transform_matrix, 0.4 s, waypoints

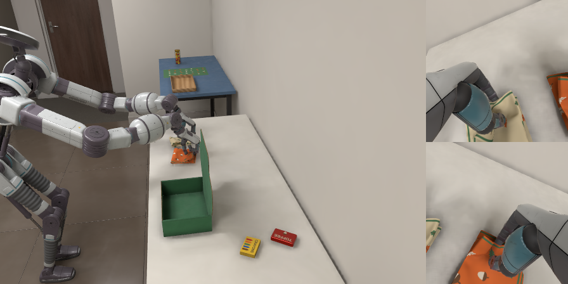R 927 -98 29, -14 17 -98, 97 -17 -16, 9, tips 21 37 153, 23 79 155, 9 54 93. L 927 85 29, -15 -18 -97, -98 -13 17, 9, tips 21 -38 153, 24 -79 154, 9 -55 93. Base. Camera 795 -1890 1041, 13 87 -47, 99 -16 -3
right matrix: 0.189 0.973 -0.136 0.927 0.972 -0.165 0.169 -0.098 0.142 -0.164 -0.976 0.029; gripper: 0.009; thumb: 0.021 0.037 0.153; index: 0.023 0.079 0.155; middle: 0.009 0.054 0.093
left matrix: 0.160 -0.976 -0.146 0.927 -0.975 -0.133 -0.175 0.085 0.152 0.170 -0.974 0.029; gripper: 0.009; thumb: 0.021 -0.038 0.153; index: 0.024 -0.079 0.154; middle: 0.009 -0.055 0.093
base: 0.000 0.000 0.000

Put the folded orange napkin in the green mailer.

right matrix: 0.032 0.994 -0.107 0.943 0.998 -0.025 0.066 -0.092 0.063 -0.109 -0.992 0.031; gripper: 0.021; thumb: 0.021 0.028 0.153; index: 0.022 0.088 0.155
left matrix: -0.012 -1.000 -0.017 0.930 -0.997 0.013 -0.075 0.096 0.075 0.016 -0.997 0.032; gripper: 0.021; thumb: 0.021 -0.029 0.153; index: 0.022 -0.087 0.154
